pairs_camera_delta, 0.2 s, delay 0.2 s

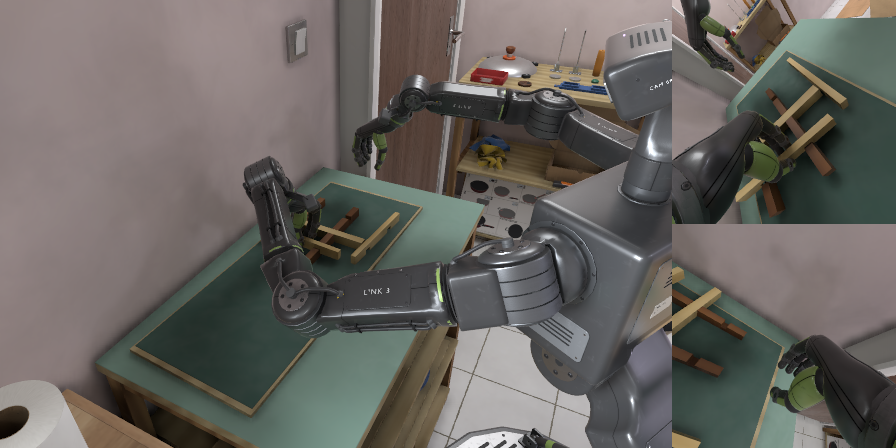R 86 -155 1284, 1 84 54, -82 -30 48, 30, tips 16 25 124, 21 70 125, 4 70 125, -12 70 122, -27 72 110. L -70 33 1143, -4 83 56, -61 42 -67, 8, tips 16 -33 125, 21 -56 126, 5 -55 125, -13 -51 121, -28 -52 109. Base. Camera 703, -1 -83 -56

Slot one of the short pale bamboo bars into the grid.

R: position x=+0 y=+0 z=+0 thumb thumb_x=+0 thumb_y=+0 thumb_z=+0 index index_x=+0 index_y=+1 index_z=+0 middle middle_x=+0 middle_y=+0 middle_z=+0 ring ring_x=+0 ring_y=+0 ring_z=+0 little little_x=+0 little_y=+0 little_z=+0 | L: position x=-1 y=+4 z=+2 grip=-8 thumb thumb_x=-1 thumb_y=-12 thumb_z=-3 index index_x=-1 index_y=+7 index_z=-2 middle middle_x=-1 middle_y=+0 middle_z=+0 ring ring_x=+1 ring_y=+3 ring_z=-1 little little_x=+0 little_y=+0 little_z=+0 | base forward=+0 left=+0 turn_left=+0.0
